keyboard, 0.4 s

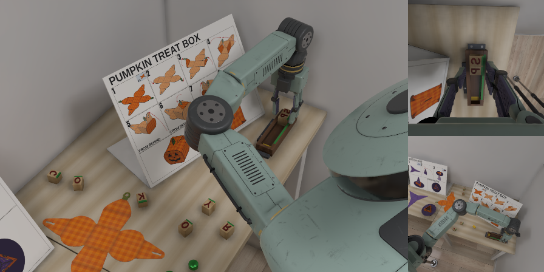R 220 964 1108, 0 100 0, 87 -1 -50, 42. Base. Camera 1021, 0 69 72, 100 0 0

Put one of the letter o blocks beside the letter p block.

> a66 r43 s51 i6 q17 j3
